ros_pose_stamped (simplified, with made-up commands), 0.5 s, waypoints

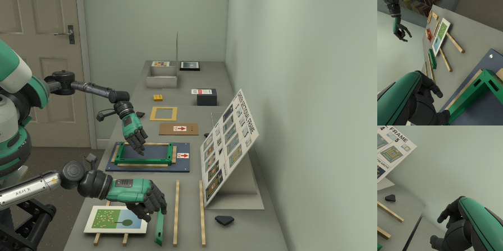R 568 -312 166, 47 4 -88, 88 6 47, 15, tips 15 26 124, 15 69 126, 6 43 74, -10 41 65, -21 39 60. L 477 198 71, 52 -5 -85, -4 100 -8, 15, tips 15 -26 124, 15 -69 126, 6 -43 74, -10 -40 66, -21 -39 59. Base. Camera 642 -1103 760, 1 91 -41, 100 0 2
right_pose: {position: {x: 0.5676, y: -0.3119, z: 0.1657}, orientation: {x: 0.661, y: 0.710, z: 0.178, w: 0.163}}
right_gripper: {position: 0.0155}
right_thumb: {thumb_x: 0.0151, thumb_y: 0.0256, thumb_z: 0.1241}
right_index: {index_x: 0.0153, index_y: 0.0691, index_z: 0.1257}
right_middle: {middle_x: 0.0063, middle_y: 0.0431, middle_z: 0.0743}
right_ring: {ring_x: -0.0100, ring_y: 0.0406, ring_z: 0.0654}
right_little: {little_x: -0.0215, little_y: 0.0386, little_z: 0.0597}
left_pose: {position: {x: 0.4766, y: 0.1982, z: 0.0709}, orientation: {x: -0.029, y: 0.962, z: -0.033, w: 0.268}}
left_gripper: {position: 0.0154}
left_thumb: {thumb_x: 0.0151, thumb_y: -0.0256, thumb_z: 0.1242}
left_index: {index_x: 0.0151, index_y: -0.0686, index_z: 0.1256}
left_middle: {middle_x: 0.0064, middle_y: -0.0433, middle_z: 0.0741}
left_ring: {ring_x: -0.0102, ring_y: -0.0401, ring_z: 0.0661}
left_little: {little_x: -0.0213, little_y: -0.0390, little_z: 0.0593}
base: {forward: 0.0000, left: 0.0000, turn_left: 0.000}

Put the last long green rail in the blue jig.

right_pose: {position: {x: 0.5675, y: -0.3119, z: 0.1658}, orientation: {x: 0.661, y: 0.710, z: 0.178, w: 0.163}}
right_gripper: {position: 0.0154}
right_thumb: {thumb_x: 0.0150, thumb_y: 0.0257, thumb_z: 0.1241}
right_index: {index_x: 0.0150, index_y: 0.0692, index_z: 0.1250}
right_middle: {middle_x: 0.0062, middle_y: 0.0434, middle_z: 0.0738}
right_ring: {ring_x: -0.0100, ring_y: 0.0406, ring_z: 0.0656}
right_little: {little_x: -0.0212, little_y: 0.0387, little_z: 0.0597}
left_pose: {position: {x: 0.4766, y: 0.1981, z: 0.0707}, orientation: {x: -0.029, y: 0.962, z: -0.033, w: 0.268}}
left_gripper: {position: 0.0156}
left_thumb: {thumb_x: 0.0150, thumb_y: -0.0257, thumb_z: 0.1242}
left_index: {index_x: 0.0149, index_y: -0.0688, index_z: 0.1248}
left_middle: {middle_x: 0.0063, middle_y: -0.0434, middle_z: 0.0743}
left_ring: {ring_x: -0.0103, ring_y: -0.0402, ring_z: 0.0663}
left_little: {little_x: -0.0212, little_y: -0.0388, little_z: 0.0588}
base: {forward: 0.0000, left: 0.0217, turn_left: 0.000}
